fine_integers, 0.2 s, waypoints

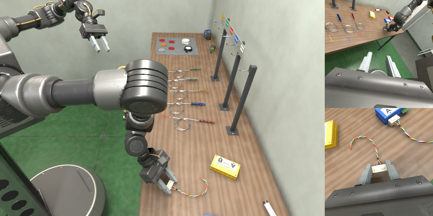R 372 -583 816, 25 -60 -76, -92 -38 0, 40. L 469 0 1077, -9 -84 -54, -95 -10 31, 40. Camera 94 -852 1534, 48 56 -67, 77 -64 2
37205,-58282,81570,21936,-14656,7995,3968,46909,5,107685,17572,-13385,6201,3957

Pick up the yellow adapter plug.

37217,-58292,81648,21939,-14652,8002,0,46907,6,107686,17574,-13384,6201,3957
